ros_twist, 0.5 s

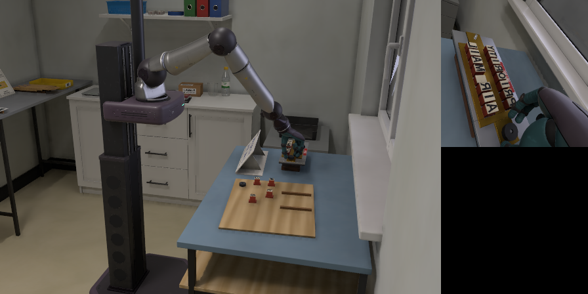R 616 130 81, 1 0 -100, 75 66 0, 35, tips 15 22 124, 23 72 125, 6 72 125, -10 41 66, -21 39 60. Base. Camera 750 -1660 750, -22 91 -34, 97 24 1

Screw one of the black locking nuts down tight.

twist: {linear: {x: 0.003, y: 0.000, z: 0.001}, angular: {x: -0.01, y: -0.01, z: 1.38}}
gripper: {position: 0.035}
thumb: {thumb_x: 0.000, thumb_y: 0.000, thumb_z: 0.000}
index: {index_x: 0.000, index_y: 0.000, index_z: 0.000}
middle: {middle_x: 0.000, middle_y: 0.000, middle_z: 0.000}
ring: {ring_x: 0.000, ring_y: 0.000, ring_z: 0.000}
little: {little_x: 0.000, little_y: 0.000, little_z: 0.000}
cmd_vel: {linear: {x: 0.000, y: 0.000}, angular: {z: 0.000}}
